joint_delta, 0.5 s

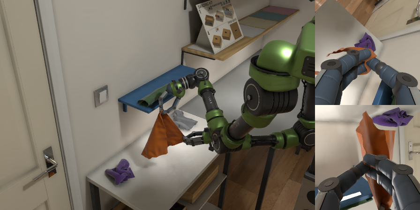R joints -43 -15 105 -74 -56 -20, 507 9 176, 83 46 -30, -49 87 0, 0, tips 0 -5 146, 12 3 147, -12 4 147. L joints -36 27 92 -77 -96 -147, 589 93 347, 12 66 -74, 76 42 50, 0, tips 0 6 146, 12 -3 147, -12 -5 148. Torso joints 715. Camera -189 1071 1093, 55 -67 -50, -76 -64 1

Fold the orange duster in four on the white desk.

R611441584613630334500t500513493i500489495m500489495 L501437639645583526500t500486493i500510495m500512495
